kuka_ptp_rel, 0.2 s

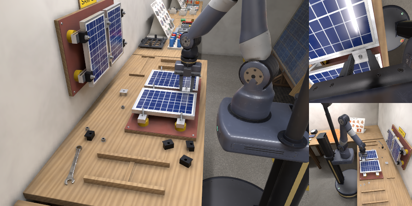R joints 25 22 121 0 36 -116, 320 -119 86, 1 0 -100, -100 -1 -1, 36. Torso joints 533. Base. Camera 258 873 604, 17 -84 -52, -98 -21 1

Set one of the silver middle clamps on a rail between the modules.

PTP_REL {A1 -0.06, A2 0.05, A3 -0.06, A4 -0.08, A5 0.09, A6 0.09}
GRIP(50.5)
